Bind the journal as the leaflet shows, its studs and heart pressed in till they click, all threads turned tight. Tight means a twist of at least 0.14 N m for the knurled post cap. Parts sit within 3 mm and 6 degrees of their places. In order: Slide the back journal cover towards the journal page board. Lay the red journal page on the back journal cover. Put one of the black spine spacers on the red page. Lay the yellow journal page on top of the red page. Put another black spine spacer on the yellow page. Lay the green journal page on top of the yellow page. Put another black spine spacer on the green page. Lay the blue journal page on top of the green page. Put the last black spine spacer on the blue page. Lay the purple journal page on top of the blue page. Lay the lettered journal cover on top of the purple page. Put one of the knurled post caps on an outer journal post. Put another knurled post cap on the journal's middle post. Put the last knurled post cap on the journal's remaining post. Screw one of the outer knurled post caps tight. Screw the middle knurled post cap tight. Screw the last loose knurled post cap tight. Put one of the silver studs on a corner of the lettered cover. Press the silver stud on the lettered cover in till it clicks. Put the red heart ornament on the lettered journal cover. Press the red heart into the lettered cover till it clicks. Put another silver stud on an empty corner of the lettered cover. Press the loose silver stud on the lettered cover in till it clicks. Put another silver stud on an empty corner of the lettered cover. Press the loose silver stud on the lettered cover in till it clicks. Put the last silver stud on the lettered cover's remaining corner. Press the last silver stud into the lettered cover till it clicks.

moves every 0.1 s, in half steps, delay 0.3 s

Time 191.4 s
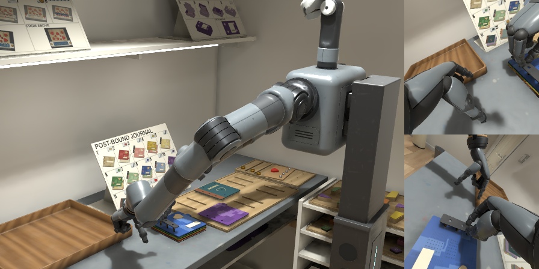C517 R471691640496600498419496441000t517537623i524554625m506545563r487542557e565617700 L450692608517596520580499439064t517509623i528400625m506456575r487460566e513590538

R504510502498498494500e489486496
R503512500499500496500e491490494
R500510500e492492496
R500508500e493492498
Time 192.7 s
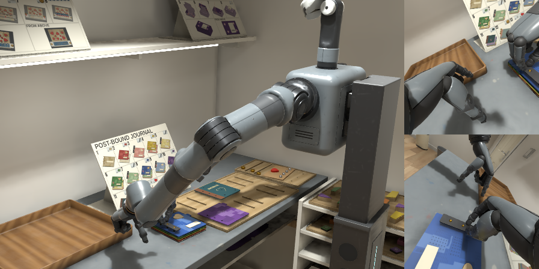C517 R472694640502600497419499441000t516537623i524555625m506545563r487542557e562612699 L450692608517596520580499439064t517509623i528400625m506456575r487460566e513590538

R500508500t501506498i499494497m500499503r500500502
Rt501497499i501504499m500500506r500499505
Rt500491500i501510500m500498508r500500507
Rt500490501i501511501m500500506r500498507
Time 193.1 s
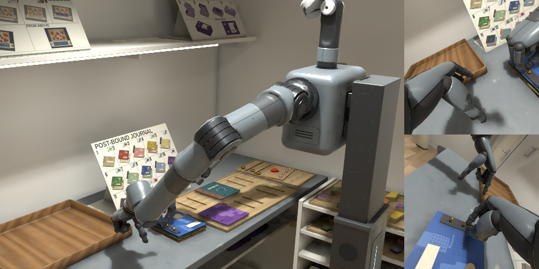C517 R472697640501600497419499441000t516537623i524554624m506545564r487542557e561611697 L450692608517596520580499439064t517509623i528400625m506456575r487460566e513590538

Rt500492501m500500506r500499505
Rm500500504r500499503
Rt500499500
hold
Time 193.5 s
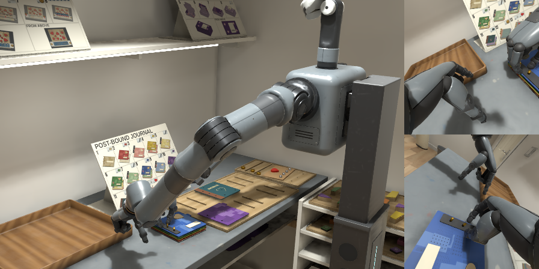C517 R472697640501600497419499441008t517529623i525564625m506544571r487541565e561611697 L450692608517596520580499439064t517509623i528400625m506456575r487460566e513590538

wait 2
R500494500 L505500504
R501486502t500497500i500502500 L512500509t500498501i500501500
R504474502500502500500t500492500i501508500 L522498516500498500500t500497501i500499500m500500499
R509466506499504498500t500487500i501513500 L533498523t500498500i500500499m500500501
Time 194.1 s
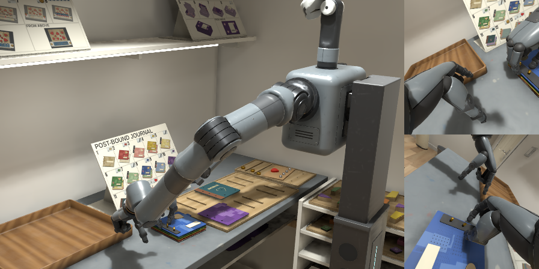C517 R472697640501600497419499441011t517527624i525566625m506544575r487540567e561611697 L451692609517596520580499439064t517509623i528400625m506456575r487460566e513590538

R521466514499510498500t500483500i501517500 L543498530t500499500i500497499m500500499
R531470521497518500500t500484500i501515500 L549498538500498500500r500500499
R546482531494526499500i501510500 L551498541t500499500i500497499
R557492539493532500500 L552498539t500499500m500500499
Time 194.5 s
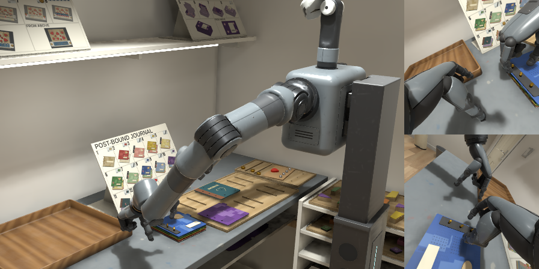C517 R474690641502600496417499444029t517515624i526578625m506544575r487540567e562609705 L457692613517596521580499440060t517506624i528403626m506456575r487460566e513588538

R564498544493534500500e570542560 L552498539500498500500t500501500m500500501r500500501e484484509
R565500543493536500500 L553498537i500496499e484482512
R565502543494538499500 L552496539500498500500e485492514
R567504545493538498500 L552498539
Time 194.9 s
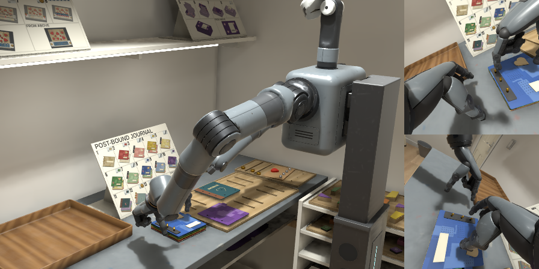C517 R485688649500600492407497464045t517504624i527588625m506544575r487540567e574617719 L468691622516597521581499441059t517506624i528404626m506456574r487460566e511585539

R565504543492536499500 L552498539500498500500i500497499
R565504543494536499500 L553498540i500497499
R567504545494538499500e580526517 L555500539
R567504545494538499500e580520512 L552498539500498500500
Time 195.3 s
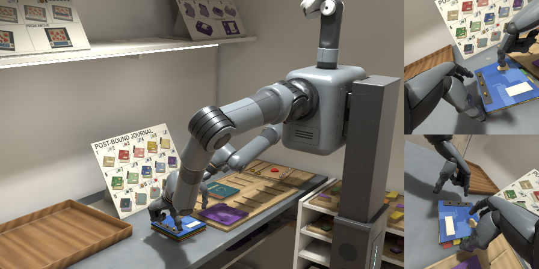C517 R497688657498599487401496488045t517504624i527588625m506544575r487540567e588624725 L478691629516597521582499442062t517507624i528400626m506456575r487460566e509584541

R565504543494536499500e582518508 L552498539
R565502543494536499500e579514505 L553498540
R567504545493538498500e580512502 L553500540500498500500
R565504543493538498500e577508499 L552500539
